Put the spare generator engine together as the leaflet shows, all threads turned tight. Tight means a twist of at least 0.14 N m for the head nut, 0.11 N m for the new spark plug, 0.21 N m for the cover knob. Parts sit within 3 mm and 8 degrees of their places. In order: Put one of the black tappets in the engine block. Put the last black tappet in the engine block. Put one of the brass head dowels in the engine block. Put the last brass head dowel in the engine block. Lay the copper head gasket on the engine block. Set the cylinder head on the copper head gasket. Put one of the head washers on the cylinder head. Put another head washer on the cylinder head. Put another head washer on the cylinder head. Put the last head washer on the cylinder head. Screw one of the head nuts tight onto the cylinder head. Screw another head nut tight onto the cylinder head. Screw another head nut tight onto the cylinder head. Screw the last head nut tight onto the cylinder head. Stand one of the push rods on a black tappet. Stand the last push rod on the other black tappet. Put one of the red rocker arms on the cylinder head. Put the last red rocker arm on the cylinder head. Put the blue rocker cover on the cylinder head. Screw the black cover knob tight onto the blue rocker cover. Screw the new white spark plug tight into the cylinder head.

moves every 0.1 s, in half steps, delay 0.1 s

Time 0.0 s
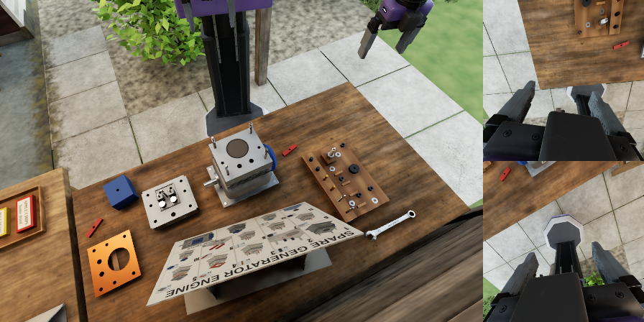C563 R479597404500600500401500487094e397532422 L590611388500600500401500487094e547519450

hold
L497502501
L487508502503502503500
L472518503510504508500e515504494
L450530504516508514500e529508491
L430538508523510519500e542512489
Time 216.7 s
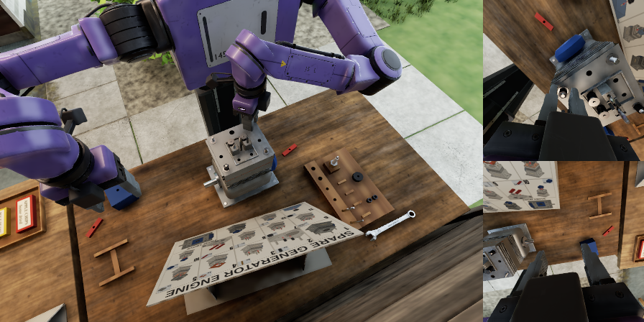C563 R438606288500600500409500459061e374577337 L502632349500600500466500406022e579605366

L500498500499360502500e521442494
L500498500499358502500e518440496
L502500501499356502500
L502500501500356500500e511438498
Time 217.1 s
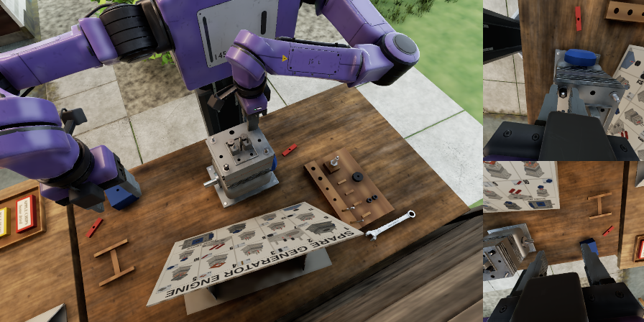C563 R438606288500600500409500459061e374577337 L502632349500600500544500410022e583595365

L500500500500356500500
L500500500500358500500e505436498
L500498500500358500500e502434501
L500498500500358500500
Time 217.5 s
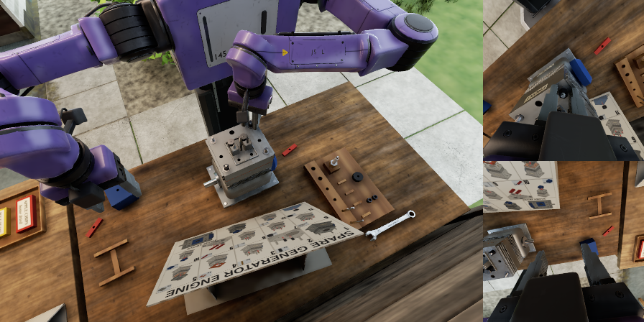C563 R438606288500600500409500459061e374576337 L502632349500600500596500473022e584584364

L500498500500356500500e499434504
L500498500500356500500
L499500502499356502500e496440507
L500500500499358502500
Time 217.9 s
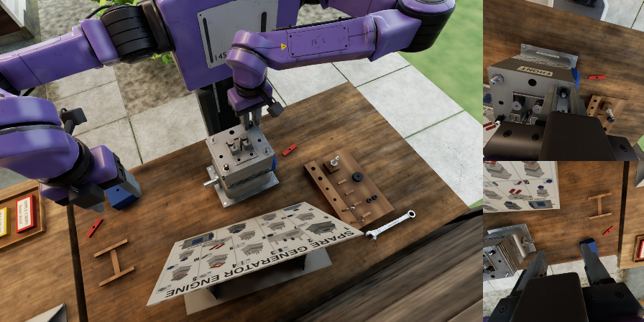C563 R438606288500600500409500459061e374577336 L502632349500600500585500553022e584573365

L500500500500358500500e490438509
L502500501500358500500
L502500501500356500500e483436513
L499500502500356500500
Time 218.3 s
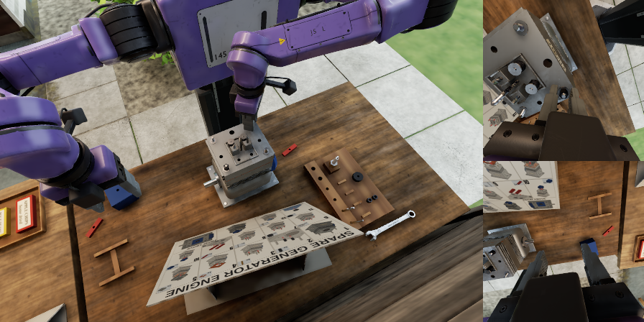C563 R438606288500600500409500459061e374577337 L502632348500600500517500599022e582562367

L500498500502358501500e478438516
L500498500499358502500
L500498500499358502500e474438521
L500500500500356500500
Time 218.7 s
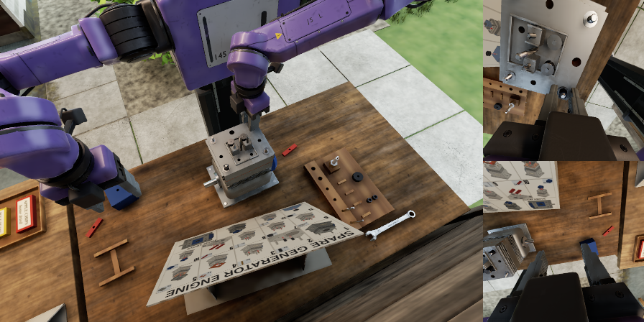C563 R438606288500600500409500459061e374577337 L502632349500600500438500579022e579550369

L499500502502356501500e462438525
L500500500500356500500
L500500500500358500500e455438531
L502498501500358500500
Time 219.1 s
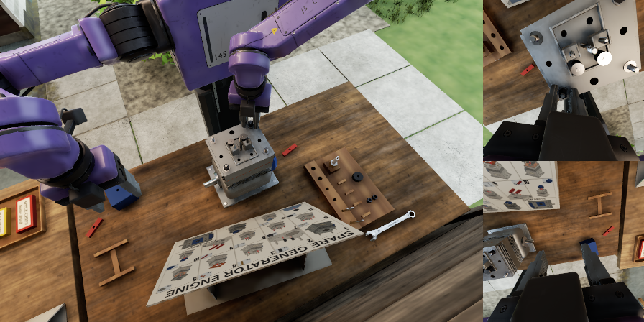C563 R438606288500600500409500459061e374577337 L502632349500600500400500506022e572539374

L502498501500358500500e448444535
L502500501500358500500
L500500500500382500500e449458531
L501500498500426500500
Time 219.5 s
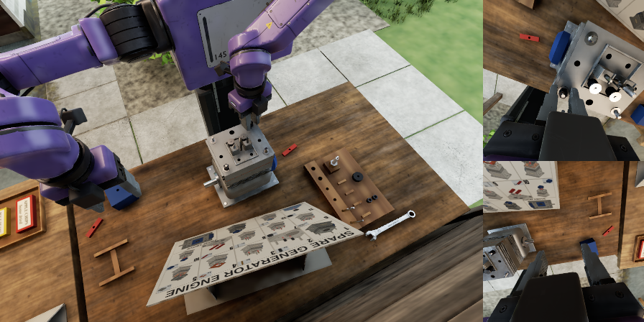C563 R438606288500600500409500459061e374577336 L502632349500600500428500430022e563528380

hold
hold
hold
hold
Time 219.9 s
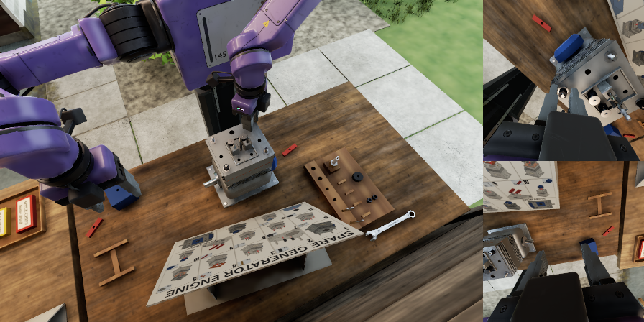C563 R438606288500600500409500459061e374577337 L502632348500600500455500411022e559525382

L499500502498500499478
hold
hold
hold
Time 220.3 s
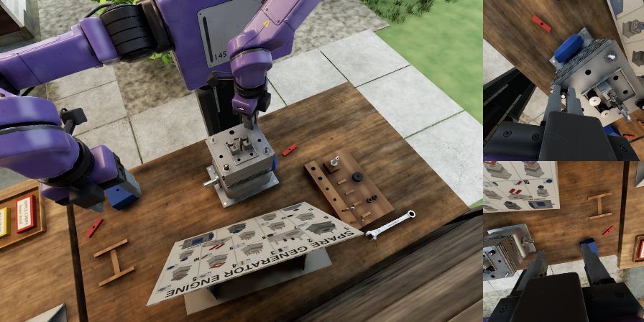C563 R438606288500600500409500459061e374577337 L502632349500600500454500411012e558525383

L498500499499508502500
L498500499500548500500
L498500499500592500500e548536472
L498500499500626500500
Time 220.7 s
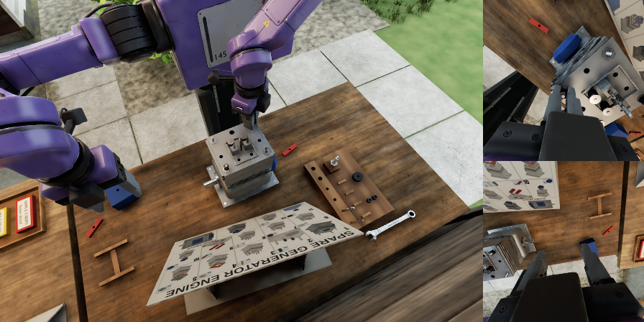C563 R438606288500600500409500459061e374577337 L502632349501600500443500418012e559526382

L497500501502640501500e567562459
L499500502502644501500
L499500502502644501500e559570463
L499500502502644501500
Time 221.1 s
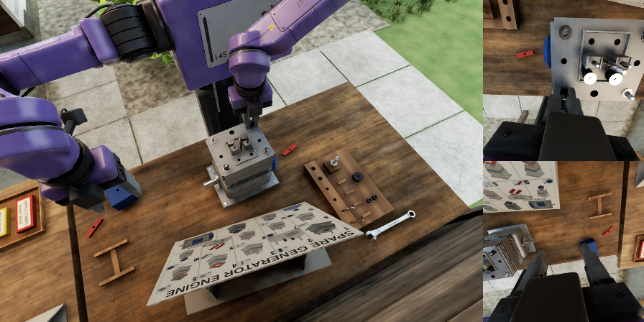C563 R438606288500600500409500459061e374577337 L502632349501600499401500484012e569534376

L499500502502644501500e546572469
L499500502502644501500e541572472
L500500500502642501500e538574475
L500500500500642500500
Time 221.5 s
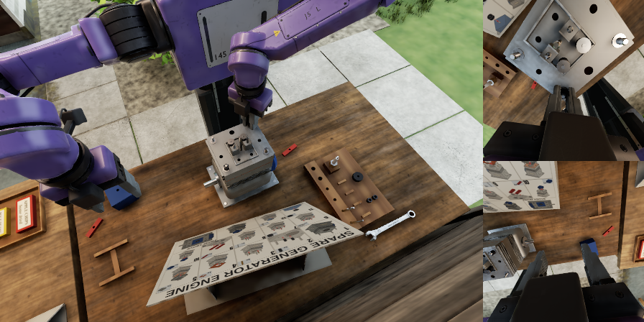C563 R438606288500600500409500459061e374577337 L502632349500600499422500563012e577546371

L500500500500642500500e527572482
L500500500500644500500
L500500500500644500500e522574484
L500500500500644500500
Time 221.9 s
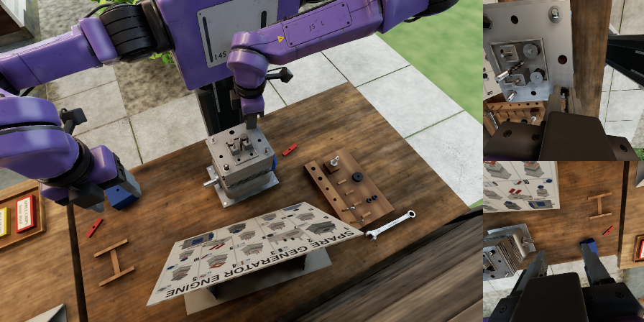C563 R438606288500600500409500459061e374577337 L502633349500600500494500600012e582558367

L500500500500642500500e517572489
L500500500500642500500
L500500500500642500500e511572493
L500500500500644500500
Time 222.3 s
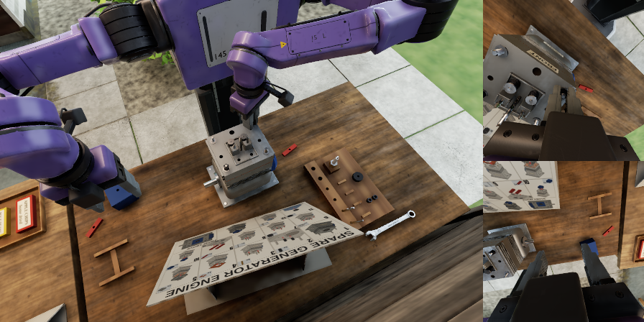C563 R438606288500600500409500459061e374576337 L502633349500600500570500571012e584569365

L501500498500644500500e502572494
L501500498500644500500
L501500498500642500500e494570498
L501500498500642500500
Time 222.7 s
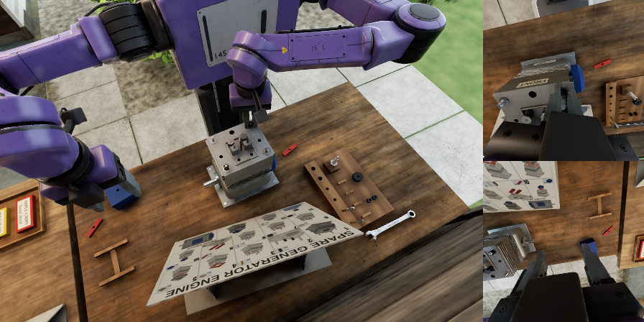C563 R438606288500600500409500459061e374576337 L502633349500600500600500495012e585581365

L499500497500642500500e489570501
L498500499500644500500
L498500499500644500500e486566504
L498500499500644500500
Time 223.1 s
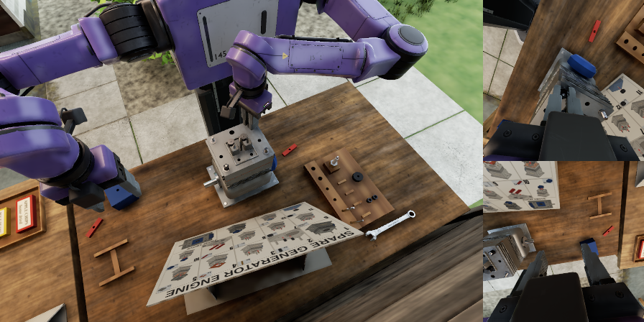C563 R438606288500600500409500459061e374576337 L502633349500600500563500423012e583592365

L498500499500644500500e483564507
L498500499500644500500
L498500499500636500500e478560509
L498500499500598500500
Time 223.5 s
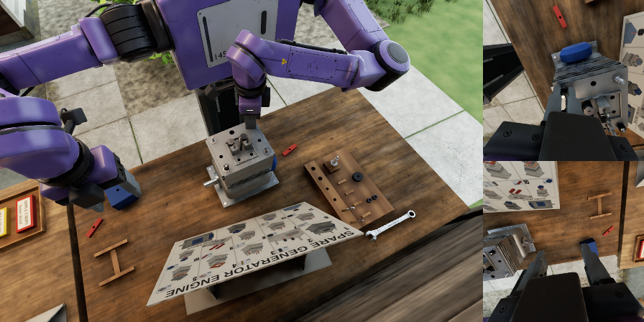C563 R438606288500600500409500459061e374577337 L502633349501600500485500401012e581602366

hold
hold
hold
hold
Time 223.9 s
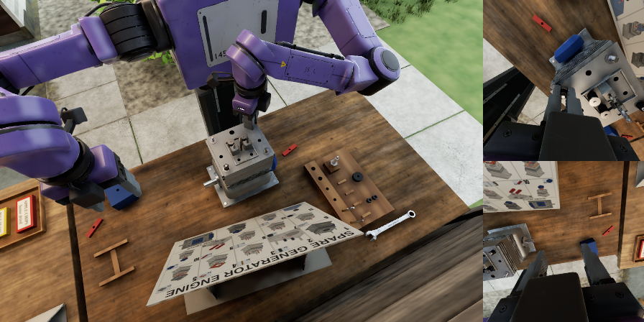C563 R438606289500600500409500459061e374576337 L502633349500600500456500410012e579607367

L498500499500504500510
hold
L499498502
L499486502
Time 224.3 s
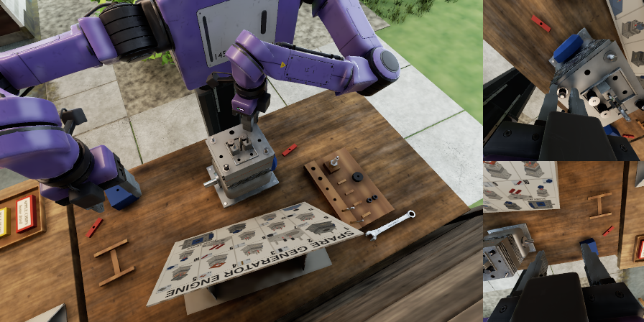C563 R438606288500600500409500459061e374576337 L502633348500600500455500411022e579607367

L501474503
L499476502
hold
hold
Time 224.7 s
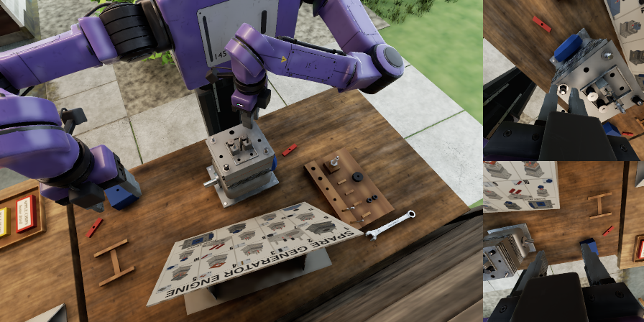C563 R438606288500600500409500459061e374576337 L502629349500600499454500411022e579604365

hold
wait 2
Le510480497
Le516462495
Le518456496
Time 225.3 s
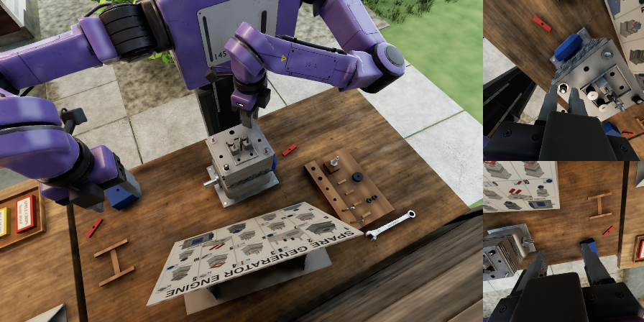C563 R438606288500600500409500459061e374576337 L502629349500600500454500411022e579603365

hold
hold
hold
L502496501500496500500
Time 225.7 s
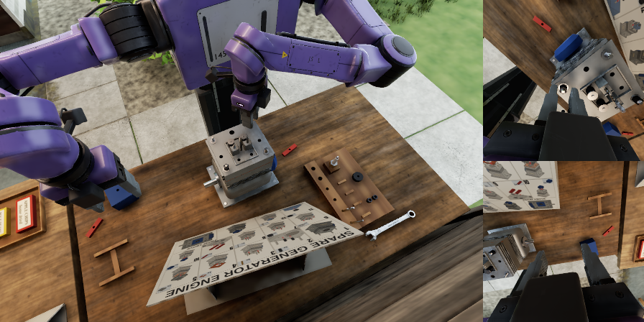C563 R438606288500600500409500459061e374576337 L502629349500600500454500411022e581597365

L510480501500470500500
L521460501500438500500
L533442503499406502500
L543434504499388502500
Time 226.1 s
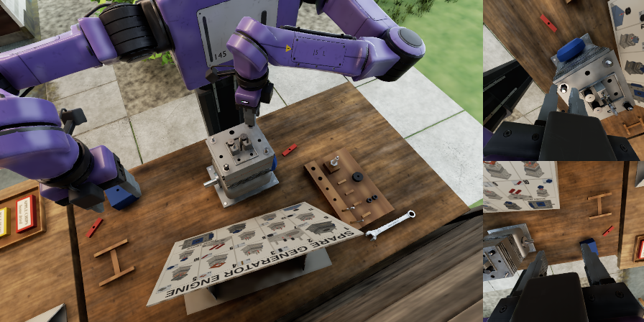C563 R438606288500600500409500459061e374576337 L504625349501600500474500404022e583593365

L549432506501380503500e550396534
L553432505502378501500e550396545
L557436507502378501500e547402554
L559438506500378500500e546404564
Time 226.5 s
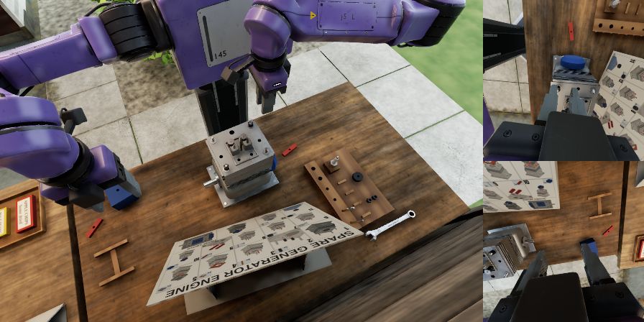C563 R438606288500600500409500459061e374576337 L512614349500600500541500409022e591575370

L561440506500378500500e543410572
L565442507502378501500e539416579
L567446508502378501500e535426582
L570450507502378501538e530434584
